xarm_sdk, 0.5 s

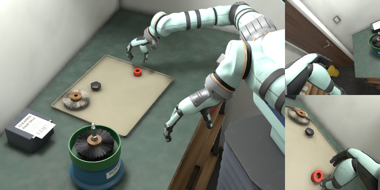R 291 -633 87, 0 0 -100, 76 -65 0, 46, tips 13 10 105, 18 69 106, 4 69 105. L 407 135 445, 0 0 -100, -100 0 0, 81, tips 13 10 103, 18 -89 104, 3 -90 105. Base. Camera 721 784 1147, -23 -73 -64, -95 30 0
right.set_servo_cartesian([290.6, -632.8, 87.2, -179.9, 0.0, 49.5])
right.set_gripper_position(488)
right.move_thumb(12.8, 10.0, 104.7)
right.move_index(17.8, 69.0, 105.7)
right.move_middle(3.7, 68.9, 105.3)
left.set_servo_cartesian([406.6, 134.7, 445.2, -180.0, 0.0, -90.0])
left.set_gripper_position(850)
left.move_thumb(12.7, 10.3, 103.3)
left.move_index(17.8, -89.0, 104.3)
left.move_middle(3.5, -89.5, 105.2)
base.move(0.0, 0.0, 0.0)

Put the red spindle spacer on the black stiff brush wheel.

right.set_servo_cartesian([289.7, -635.3, 63.3, -179.8, 0.0, 49.0])
right.set_gripper_position(487)
right.move_thumb(12.9, 10.6, 104.7)
right.move_index(17.8, 68.4, 105.8)
right.move_middle(3.7, 68.8, 104.5)
left.set_servo_cartesian([406.8, 134.9, 445.3, -180.0, 0.0, -90.0])
base.move(0.1, 0.0, 0.0)
